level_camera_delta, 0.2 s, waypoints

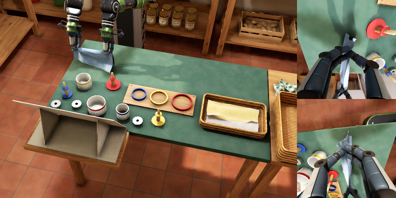R -376 1062 1270, -1 100 -5, 23 5 97, 0, tips 0 -11 146, 12 2 146, -12 3 147. L -196 1062 1228, -1 100 -5, -23 -5 -97, 0, tips 0 9 145, 12 0 145, -12 -1 146. Base. Camera 1187, 1 76 65, 100 -1 0

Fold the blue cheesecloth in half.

R502515510498500500500t500536476i500477486m500472483 L503515510498500500500t500467478i500523486m500524485
